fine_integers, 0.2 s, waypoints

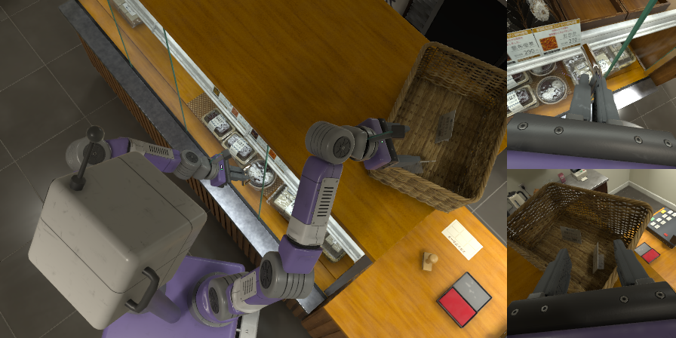R 347 -496 986, 34 -80 -50, -93 -36 -5, 60. L 444 -131 411, 22 -75 -62, -96 -28 0, 10. Camera -137 -215 1922, 37 3 -93, 15 -99 3
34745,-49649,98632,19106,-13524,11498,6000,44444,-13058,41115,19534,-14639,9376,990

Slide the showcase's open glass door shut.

34763,-49869,98553,19119,-13534,11492,6000,40402,-17872,41116,19056,-15076,9145,720
